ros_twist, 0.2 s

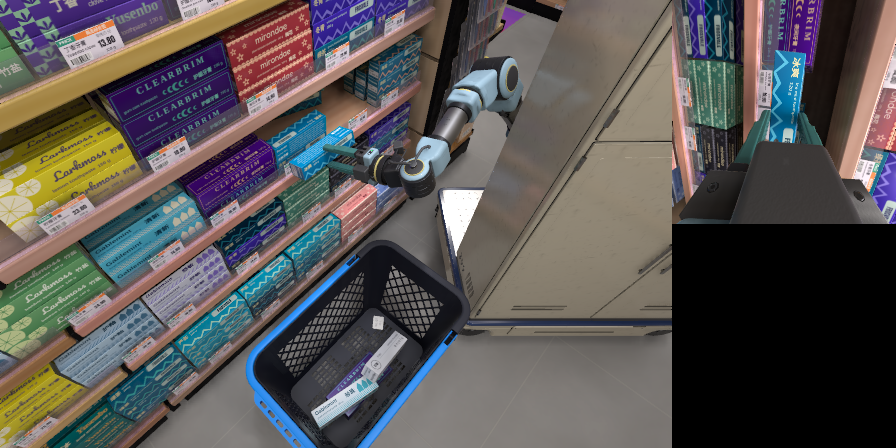R 816 73 698, 79 -55 -26, 20 -18 96, 40. Camera 792 799 1402, 1 -59 -81, -100 0 -1

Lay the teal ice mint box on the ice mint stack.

twist: {linear: {x: 0.025, y: -0.051, z: 0.146}, angular: {x: -0.37, y: -0.44, z: 0.00}}
gripper: {position: 0.036}
